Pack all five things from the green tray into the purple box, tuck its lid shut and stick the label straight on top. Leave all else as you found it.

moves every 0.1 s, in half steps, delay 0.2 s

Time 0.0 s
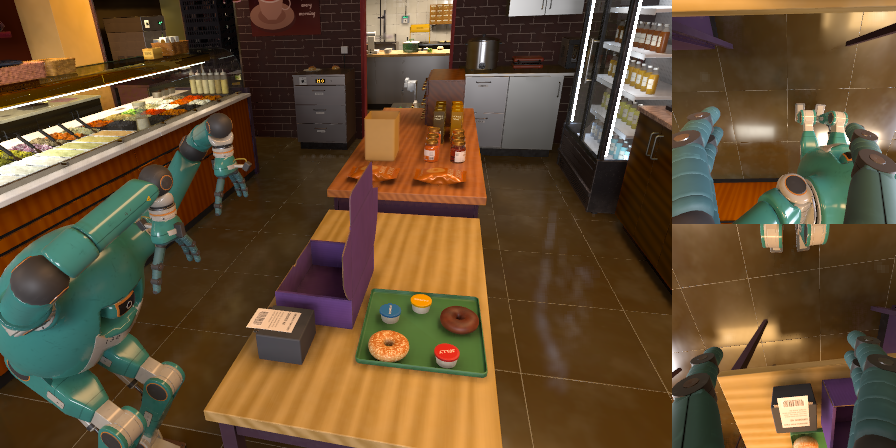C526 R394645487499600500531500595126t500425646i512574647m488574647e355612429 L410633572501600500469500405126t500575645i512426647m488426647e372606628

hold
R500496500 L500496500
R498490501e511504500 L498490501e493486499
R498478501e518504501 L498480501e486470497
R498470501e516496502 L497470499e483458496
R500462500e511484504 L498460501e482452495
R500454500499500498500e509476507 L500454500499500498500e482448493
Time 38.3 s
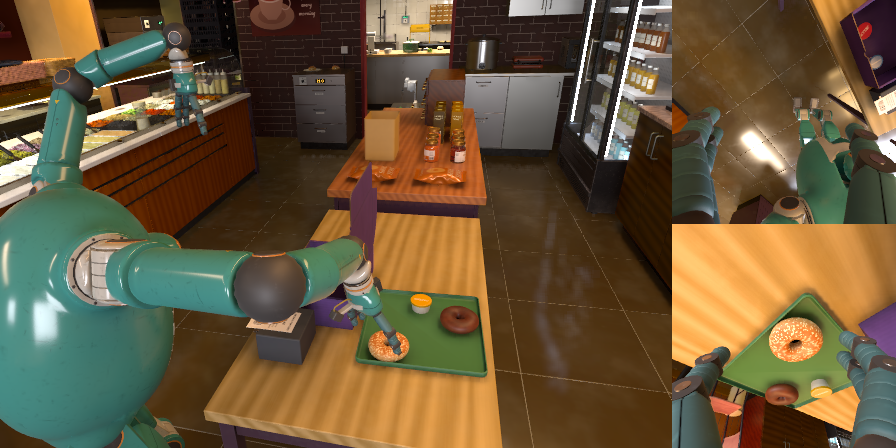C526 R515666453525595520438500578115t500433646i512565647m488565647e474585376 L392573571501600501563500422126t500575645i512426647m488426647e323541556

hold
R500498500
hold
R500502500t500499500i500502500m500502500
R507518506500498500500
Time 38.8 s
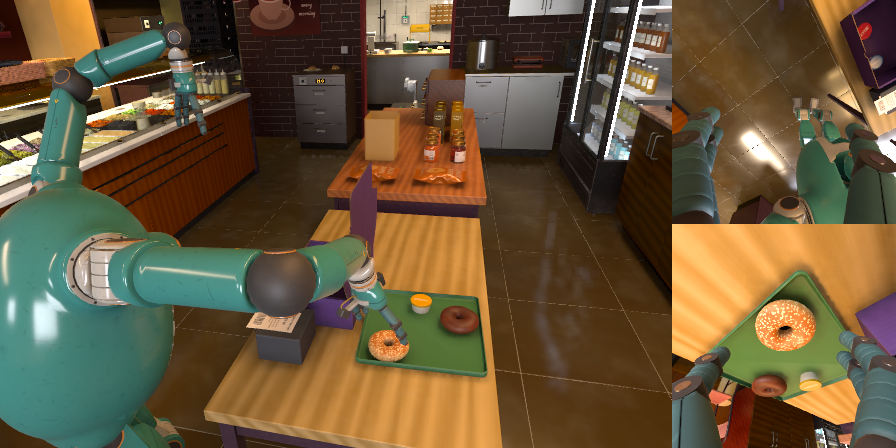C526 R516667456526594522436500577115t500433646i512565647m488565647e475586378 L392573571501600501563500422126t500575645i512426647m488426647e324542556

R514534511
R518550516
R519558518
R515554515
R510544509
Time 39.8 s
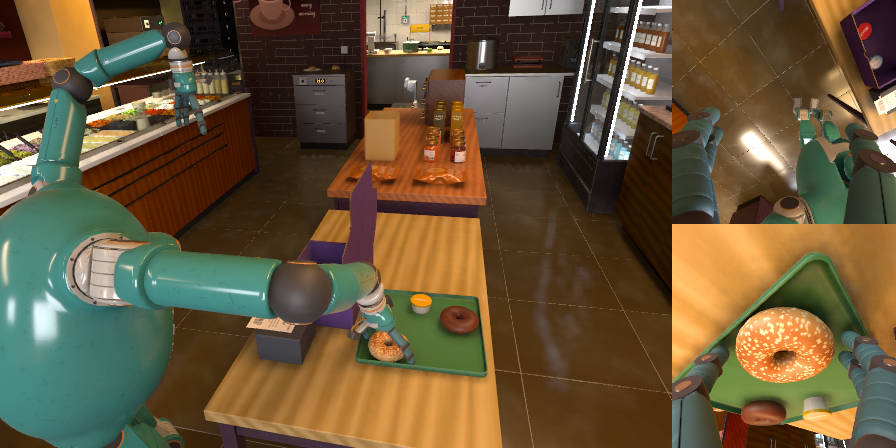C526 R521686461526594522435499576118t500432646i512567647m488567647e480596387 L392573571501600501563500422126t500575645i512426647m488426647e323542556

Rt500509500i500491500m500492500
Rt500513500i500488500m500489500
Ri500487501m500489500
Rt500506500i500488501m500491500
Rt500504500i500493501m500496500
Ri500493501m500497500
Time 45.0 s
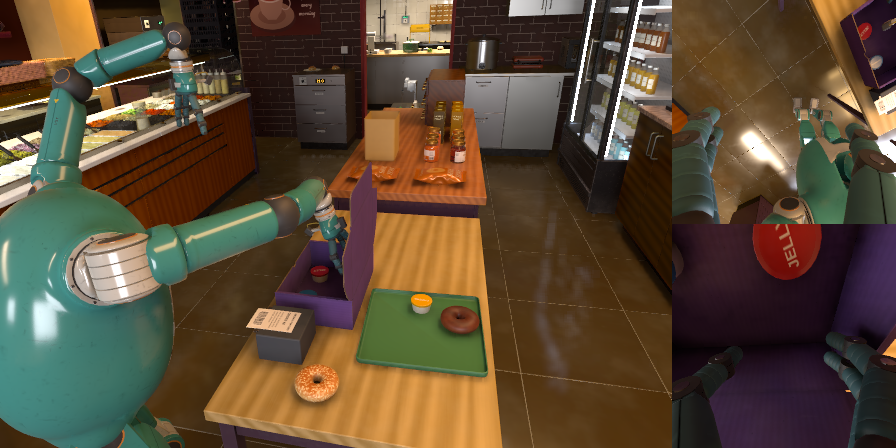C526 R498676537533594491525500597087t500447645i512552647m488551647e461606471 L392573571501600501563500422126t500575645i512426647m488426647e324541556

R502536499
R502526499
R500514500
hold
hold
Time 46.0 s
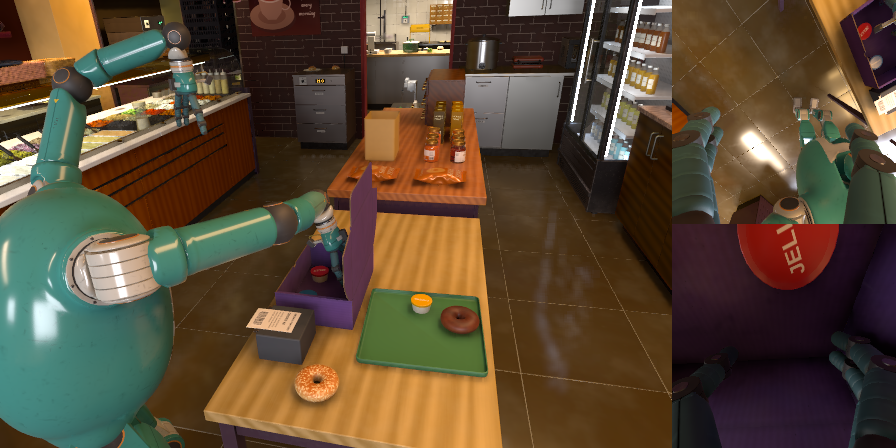C526 R497677536533594492525500597109t500437645i512563647m488563647e462605470 L392573571501600501563500422126t500575645i512426647m488426647e324542556

R472414451e544436442
R473440427500504504500
R471470408501506508500
R472488396501506508500
R473498392501506508500
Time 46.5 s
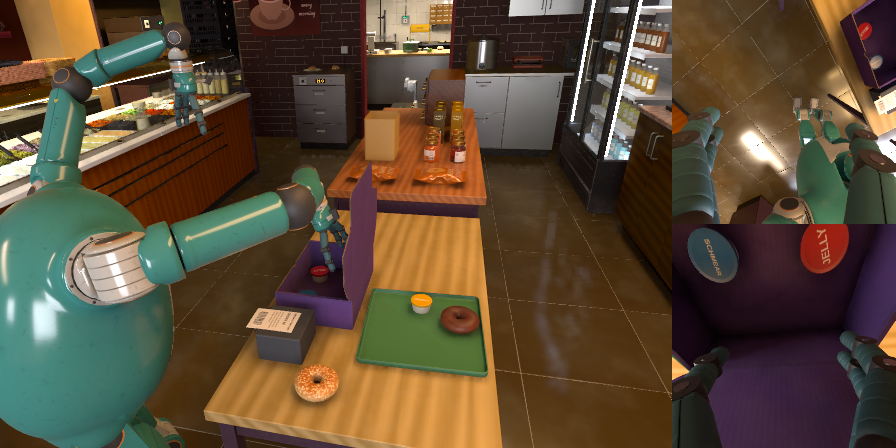C526 R491658521531595492527499596117t500432645i512566647m488566647e475590452 L392573571501600501563500422126t500575645i512426647m488426647e324541556

R471502393501506508500e531484401
R472502395501508508500
R473502392500508509500
R473502392500506511500
R474502394502506510500
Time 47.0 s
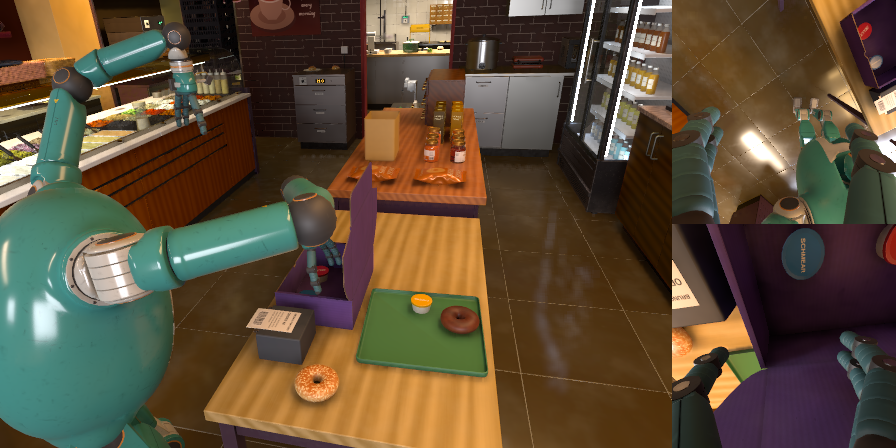C526 R483658492524597493533499595117t500432645i512566647m488566647e483587425 L392573571501600501563500422126t500575645i512426647m488426647e323542556

R472502396501506508500
R475502397501506506500
R480504400501506506500e480482400
R484504402500506504500
R488504407499508503500
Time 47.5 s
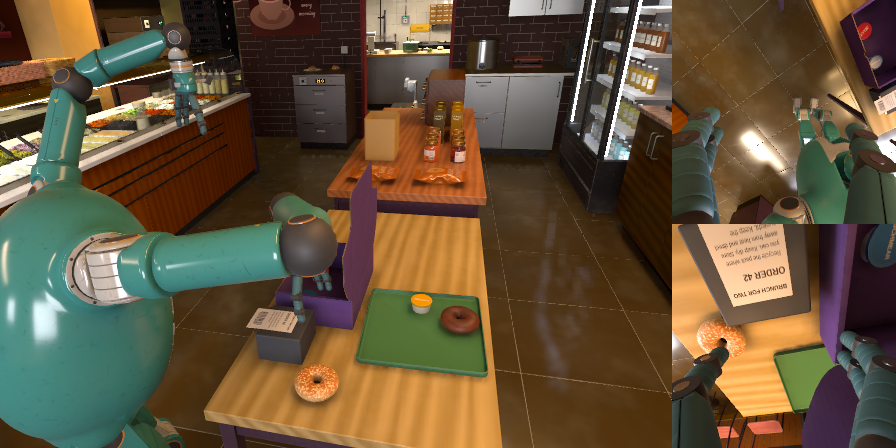C526 R476658464518598494538499593117t500432645i512566647m488566647e481584397 L392573571501600501563500422126t500575645i512426647m488426647e323541556

R492506407499508503500
R496508410500506500500
R496514417499506498500
R497524427497506497500
R499532457495504493500
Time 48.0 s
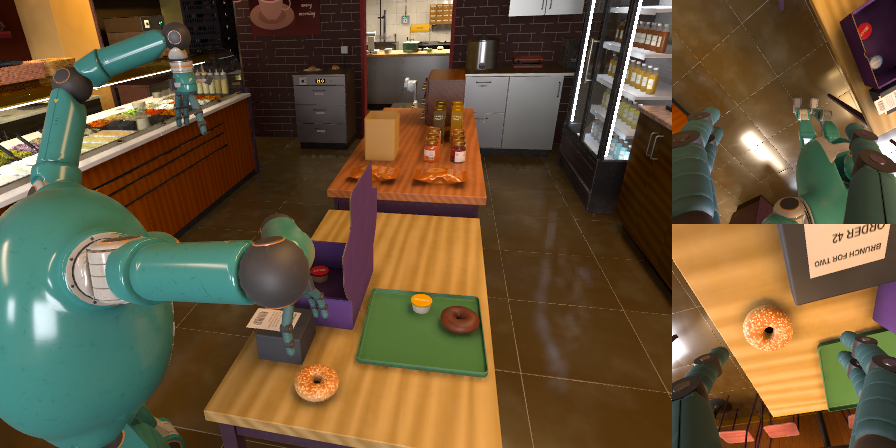C526 R474660440517598493543499590117t500432645i512566647m488566647e471580373 L392573571501600501563500422126t500575645i512426647m488426647e323541556

R500534485494500492500
R500522500497500493500
hold
hold
R500500500
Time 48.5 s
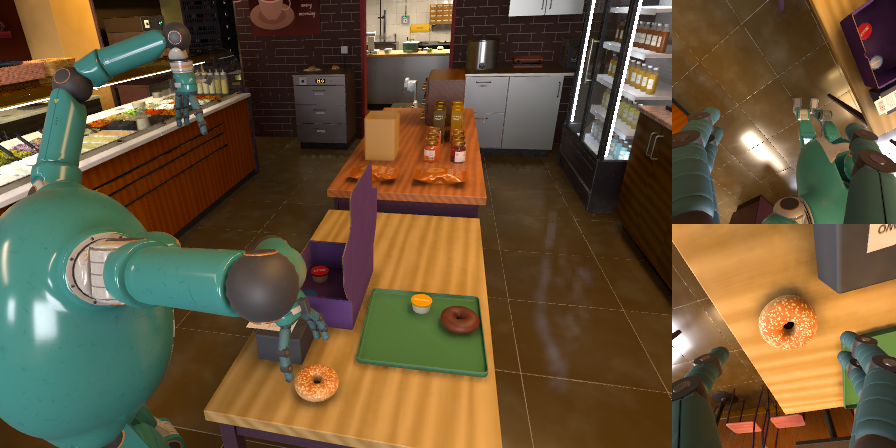C526 R474666434522597489545500589117t500432645i512566647m488566647e470582371 L392573571501600501563500422126t500575645i512426647m488426647e324541556

R501504502
R505520502
R511536500
R517552499
R517560499
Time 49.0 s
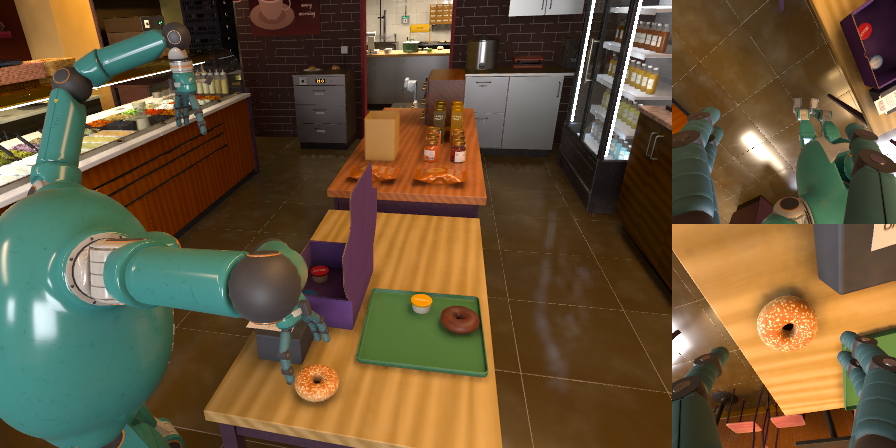C526 R475670434522597489545500589117t500432645i512566647m488566647e471584372 L392573571501600501563500422126t500575645i512426647m488426647e323541556

R513554499
R508544499
R504536498500500500500
R502530499e508508514
R502516499e504504509
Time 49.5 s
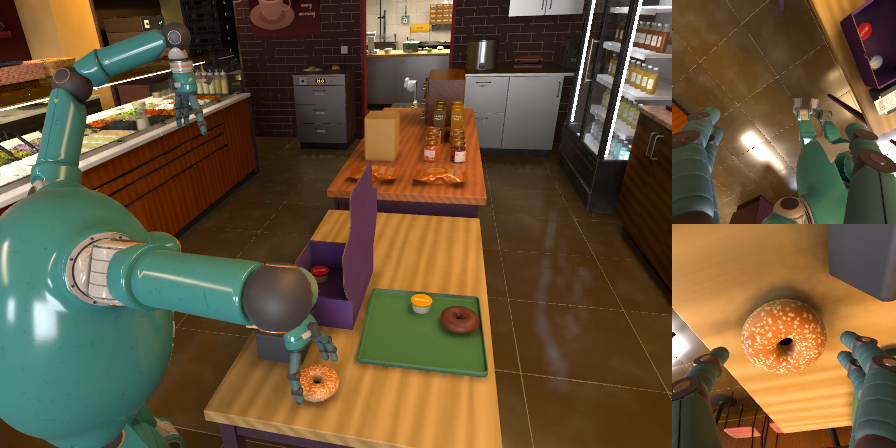C526 R478684434522597489545500589117t500432645i512566647m488566647e474590375 L392573571501600501563500422126t500575645i512426647m488426647e323541556

R502504499e501500502
hold
R500500500
Rt500506500i500496500m500497500
Rt500513500i500488500m500489500
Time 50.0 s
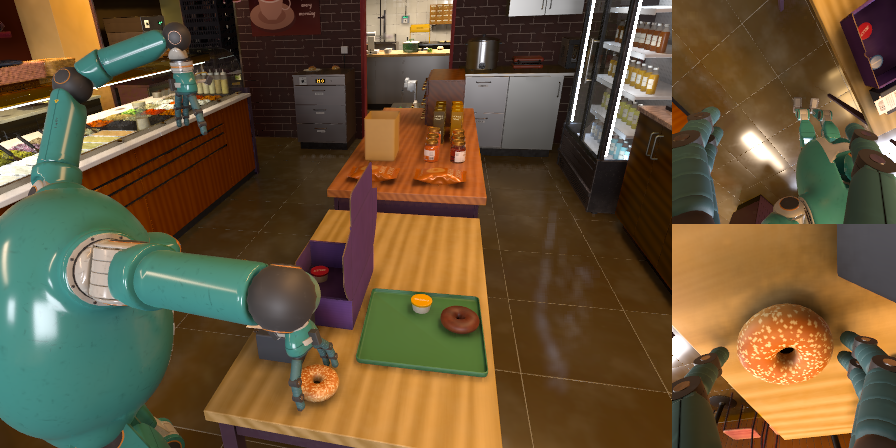C526 R478686434522597489545500589117t500432645i512566647m488566647e475591376 L392573571501600501563500422126t500575645i512426647m488426647e324542556

Rt500512500
Rt500508500i500489500m500490500
Rt500505500i500489500m500490500
Rt500498501i500499500m500501500
Ri500499500m500501500
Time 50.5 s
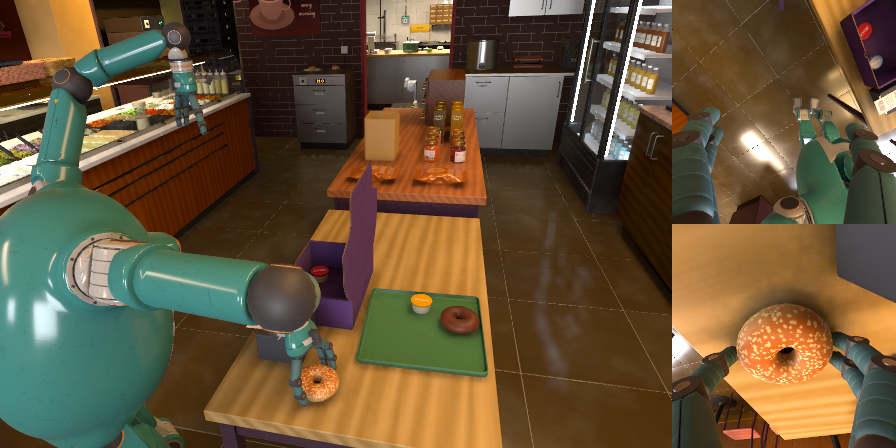C526 R478686434522597489545500589092t500444645i512554647m488553647e475591376 L392573571501600501563500422126t500575645i512426647m488426647e324542556

Rt500503501i500497500m500499500
Rt500505501i500494501m500495500
hold
Rt500509500i500489500m500492500
Ri500490500
Rt500509500m500493500
R500496500t500509500
R500478500501500502500
R498456501502498504500
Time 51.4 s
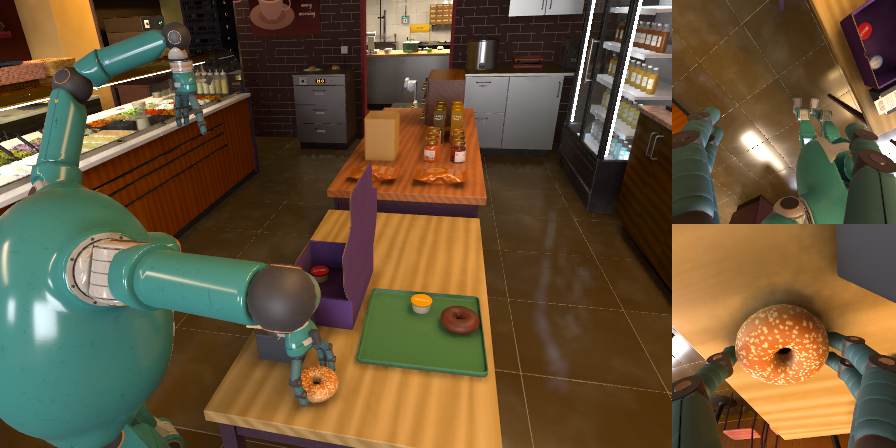C526 R478685434522597489545500589088t500445646i512550647m488549647e475591376 L392573571501600501563500422126t500575645i512426647m488426647e324542556

R498432501503498507500
R497414503504498509500t500510500i500490500m500492500
R495406513504498509500
R495410528504496509500
R494434557502494506500
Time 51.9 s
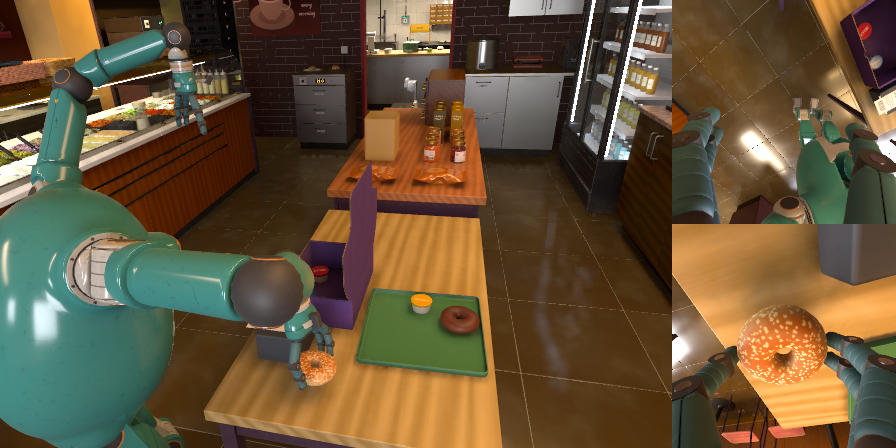C526 R478669434517598492543500590085t500447646i512549647m488548647e469582370 L392573571501600501563500422126t500575645i512426647m488426647e324542556

R494460586501494502500
R494480601500492500500e551508593
R497490604499492498500t500510500i500490499m500493499e546506602
R501494602499492498500
R508496603499492498500
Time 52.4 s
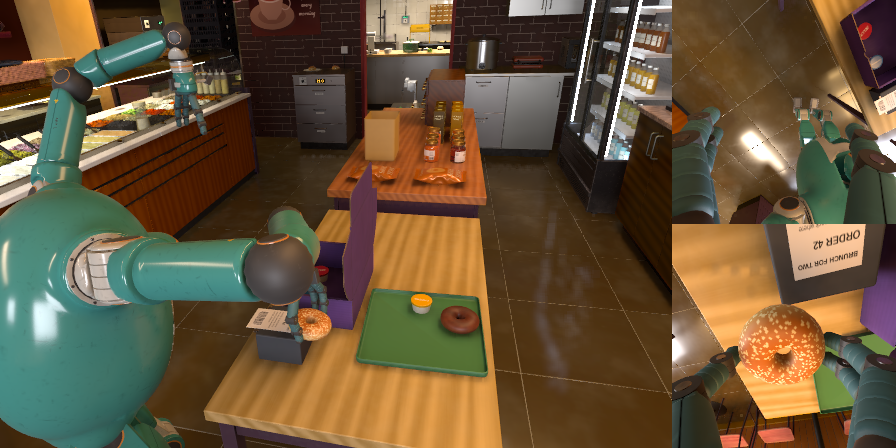C526 R476657454514599494538500593081t500448646i512547647m488546647e478582388 L392573571501600501563500422126t500575645i512426647m488426647e323541556

R517496604498492496500
R522496602500492496500
R524496601500492496500t500508500i500493500m500496500
R528496599500492496500t500506500i500495500m500497500
R528496599500494496500t500504500i500496500m500498500e494504592
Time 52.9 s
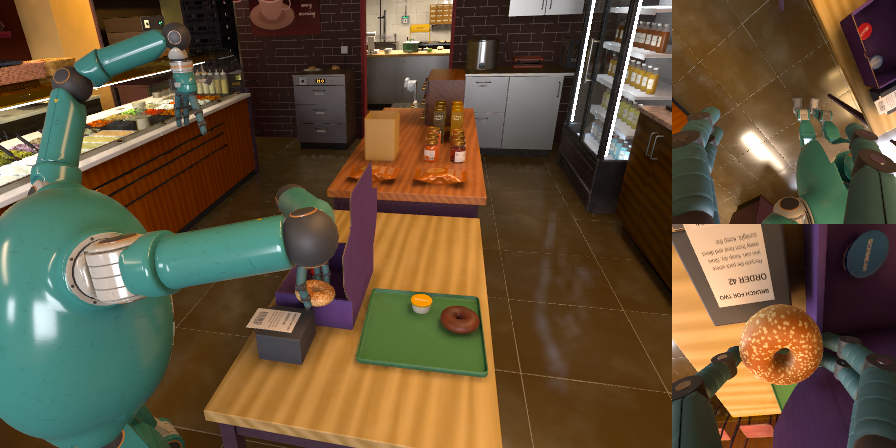C526 R480656482517598494531500595078t500450646i512545646m488544646e484585415 L392573571501600501563500422126t500575645i512426647m488426647e324541556

R528496599500494496500t500502500i500497500m500499500e487502591
R529496601500492496500t500501500i500498500m500500501e483508590
R530496598500492496500e476510591
R530498598500494496500t500501500
R530496598500494496500t500500501i500499500
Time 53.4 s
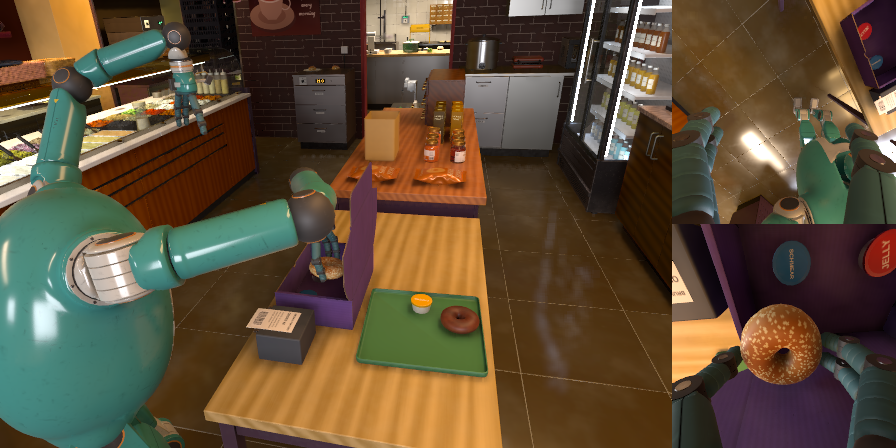C526 R487655509520598494525500597078t500450645i512545646m488545647e480588440 L392573571501600501563500422126t500575645i512426647m488426647e324541556

R529504597500492496500
R529516592500492496500t500503500i500497500m500498499
R526548565t500505499i500495500m500496499
R521582534501498497500t500503499i500502500m500502499
R519598509m500503500
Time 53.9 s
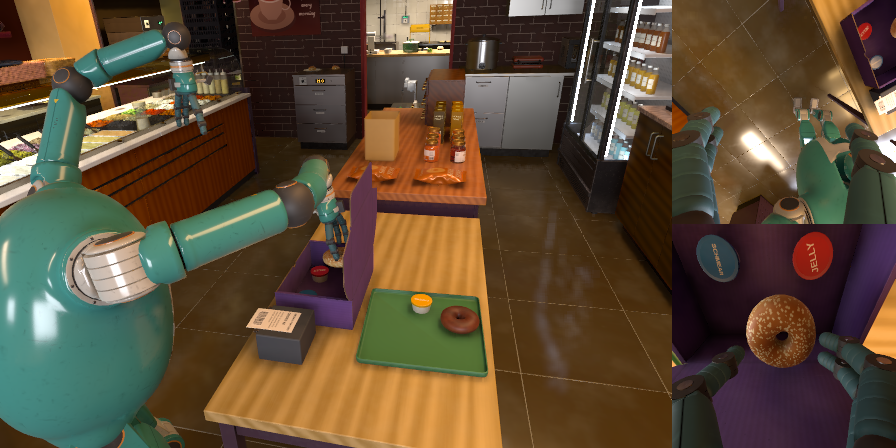C526 R495657534523597495519501598076t500451646i512543646m488543647e467595465 L392573571501600501563500422126t500575645i512426647m488426647e323541556

R515594500
R510572498e493534505
R504536498m500501500e498512501
Re501502497
hold
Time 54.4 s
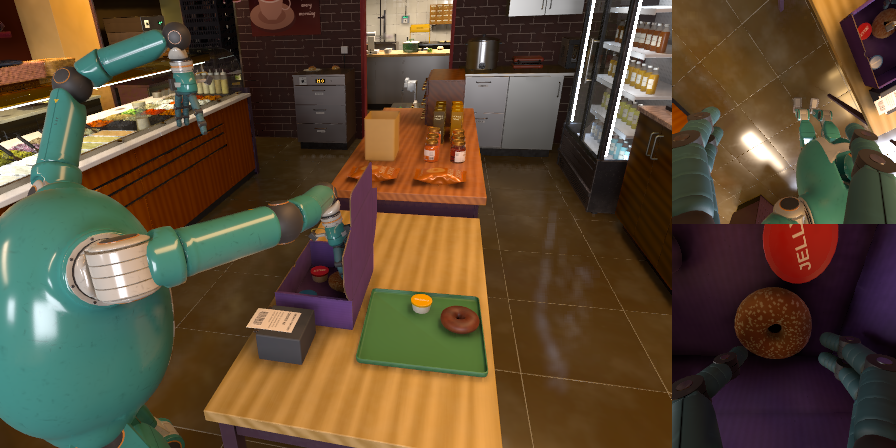C526 R498679536524597495519501598075t500453645i512545646m488545646e464606469 L392573571501600501563500422126t500575645i512426647m488426647e324542556

hold
R497500499t500497500i500503500m500503500 L500500500
R497498497500502500500t500489500i500512500m500512500
R496496495t500484500i500517500m500517500
R493498494500502500500
